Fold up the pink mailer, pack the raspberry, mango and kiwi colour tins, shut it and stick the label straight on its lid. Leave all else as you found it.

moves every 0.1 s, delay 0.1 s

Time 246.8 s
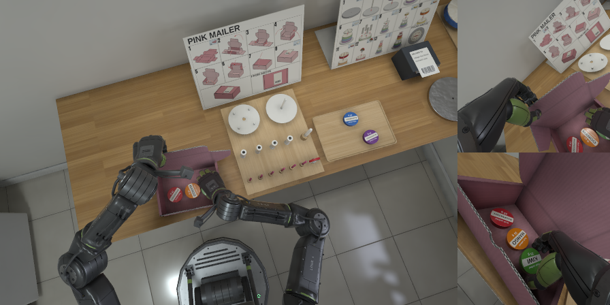C577 R480763272500600500442500582067t513506624i521587625m504587625r488589622l473590609e566737239 L451696288500600500514500401006t515464625i521442625m504443626r487444622l472441609e407687217

Lt500495500i500505500m500505500l500505500
L500499499501500500500i500505500
L501500494507500501500t501486494i500506497m501504497r500504499l500504500
L502502488514500502500t503472486i499513493m501507495r501505498
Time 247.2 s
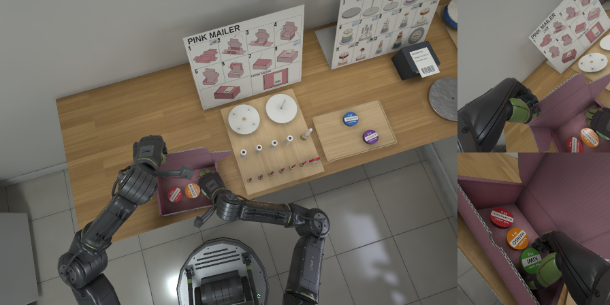C577 R480763272500600500442500582067t514506624i521587625m504587625r488589622l473590609e566737240 L451696288500600502514502401000t515462625i521447626m504448626r487448622l472447610e405688216

L502503485518500502500t505462478i498518490m501510494r502507497
L502504486518500502500t505464479l501503499
L503506487517500502500t505465480m501511495e479509491
L503508488517500502500i496518491l501504499
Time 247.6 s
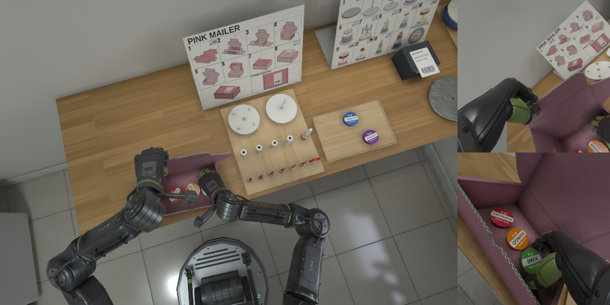C577 R480763271500600500442500582067t513506624i521587625m504587625r488589622l473590609e566738240 L452697283496596529513529405000t516459624i524447625m505448625r488449622l472448610e395692213

L503510489517500502500
L503512490517500501500
L502515492517500501500
L502516494516499501500m498511494l502503498
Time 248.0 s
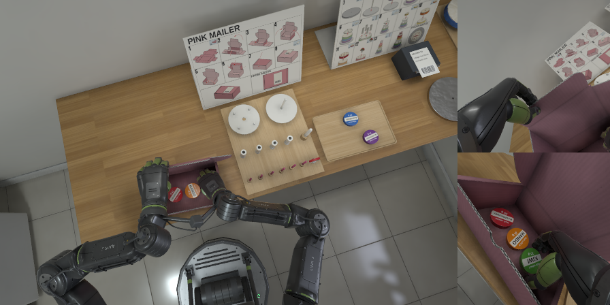C577 R480762271500600500442500582067t513506624i521588625m504588625r488589622l473590609e566738240 L452698278493584554510555417000t516459624i521447625m506448625r488449622l472448610e388697210

L501517496516499501500
L501518499516499501500
L500517500516499501500e496516499
L500516500517499501500l500502499e496516499
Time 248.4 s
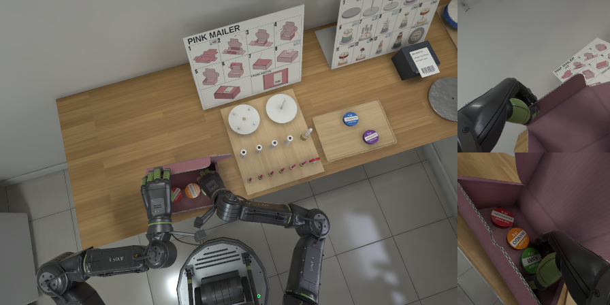C577 R480762271500600500442500582066t513506624i521588625m504588625r488589622l473590609e566738239 L453701276490566574508575435000t515459623i521447625m501448625r488449622l472449609e385703209

L500514501517499502500
L500513501517500501500
L500513501517500501500t506465480m504512493l500501500
Re503506497 L500512502517499501500e501518501
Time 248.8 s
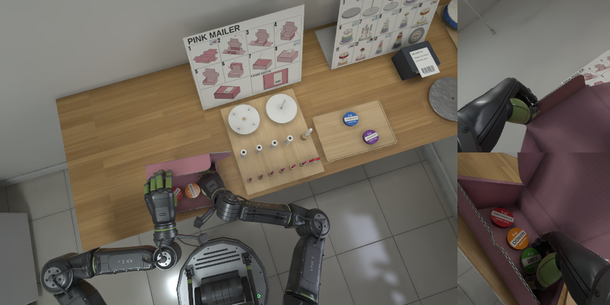C577 R480762271500600500442500582066t513506624i521588625m504588625r488589622l473590609e566737239 L453703275488546588505589454000t515459623i521447625m501448625r488449622l471449609e384709208

L500511503517499501500e501516501
L501511503517500501500t505465480m497510495r501507497e502517501
L500511505517500501500e503518501
L500512508517500501500e504516502
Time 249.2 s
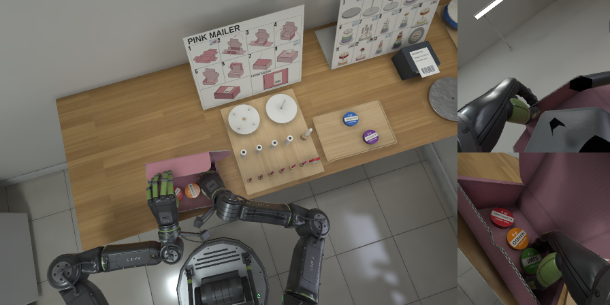C577 R480762271500600500442500582066t513506624i521587625m504588625r488589622l473590609e566738240 L453707276486518597502598482000t515459624i521447625m506447626r488448623l471448610e385718208

L498512516515500501500m500511494l501503499e506513503
L496514524514500501500e510513505
L496515528513500501500e511512506
L496514528512501500500
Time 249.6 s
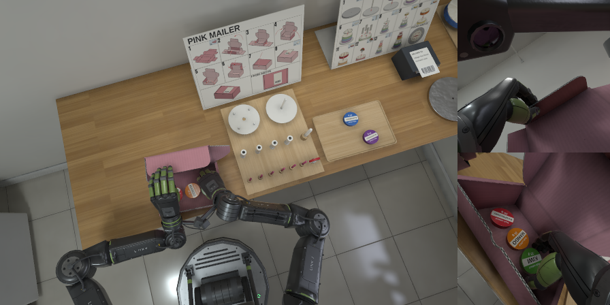C577 R480762271500600500442500582066t513506624i521587625m504588625r488589622l473590609e566738239 L452710281486497599499600502000t515459624i521447625m505447626r487448623l471447610e387721209

L498509518507501500500
L499506509
R500500501t501498501 L500499502500500500500
hold
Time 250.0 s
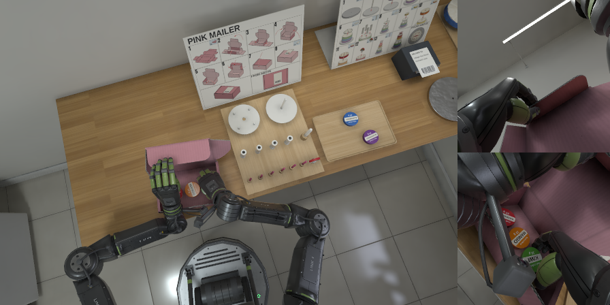C577 R480762271500600500442500582064t514509624i521587625m504589625r488589622l473590609e566738240 L452712287487487598497599513000t515459624i521447625m505447626r487448623l471447610e390724211

hold
L499500500
hold
Lt504474488i499513494m500508496r501506497l501502499
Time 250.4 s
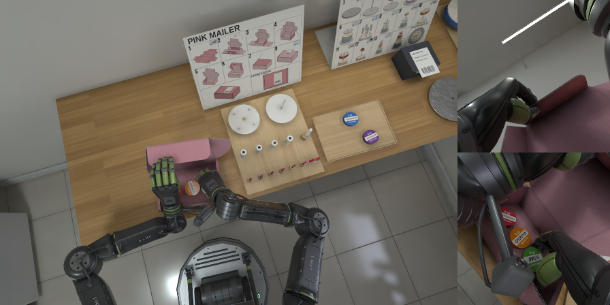C577 R480762272500600500442500582066t515507625i521587625m504588625r488589622l473590609e566737240 L452712287488487598496599513000t515459624i521447625m505447626r487448623l471447610e390724211

Rt500498500i500501500 L499499499t501492498i500504499m500502499r500502499l500501500
L500499497499500498500t500501500i500499500m500499500r500499500l500499500
Rt500497499 L499498496t500503500i500497500m500497500r500497500l500499499
L499498496499499499500t500500499i500500499m500500499r501500500l500499500
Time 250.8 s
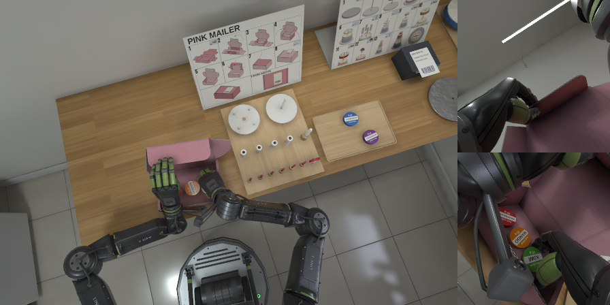C577 R480762272500600500442500582066t515507624i521588625m504588625r488589622l473590609e566737240 L452712286488488599498599512001t515461624i520445625m505445626r487446623l471446610e389724211

L500498497498499499500t500501500i500499500m500499500r500498500l500498500
Rt500499500 L500498497t500507500i500493500m500492500r500490499l500491500
Rt500500501 L500498496499500499500t500515501i500484500m500482500r500483499l501479499
Rt500501501 L500498496499500499500t500506500i501490500m500490499r500491499l501488499
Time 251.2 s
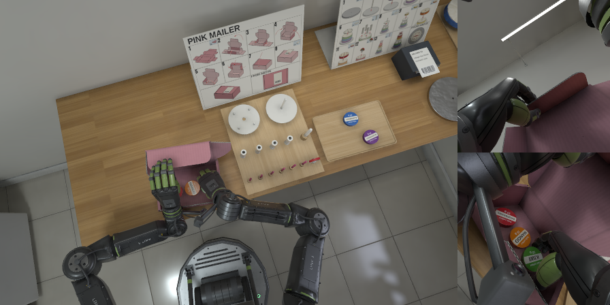C577 R480762272500600500442500582069t515504624i521588625m504588625r488589622l473590609e566737240 L452711285487490599499600509017t515468624i520436625m505436626r487436622l471434610e389724210

L500498496499500500500t500506500i501490499m499494499r500495499l502491498
L500498496499500500500t500499500i500502500m499503500r500502500l503498498
L501498496498500499500i500504500m499504500r500502500
L501498495t500496500i500504501m500505500r500505500l501499500
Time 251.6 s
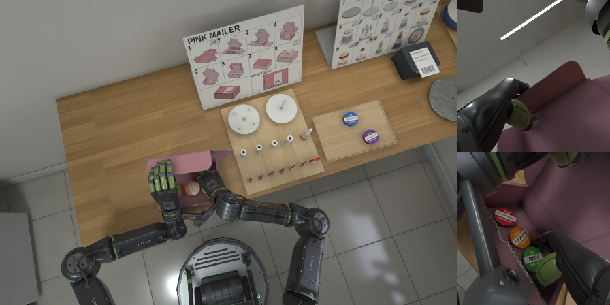C577 R480762272500600500442500582069t515505625i521588625m504588625r488589622l473590609e566737240 L452711284487492599499600507026t515472624i521431625m504432625r487432622l474426608e388723210

Rt501501500 L500498495499500500500t501499500i500498500m501500500l499501501
Rm501500501 L500498495498500500500t501492498i500502499m500501499
L501497494498499499500t502479493i499510497m500505498r500503499l499502501
L501497493498499499500t502479492i499511497m500506498r500504499l500502501
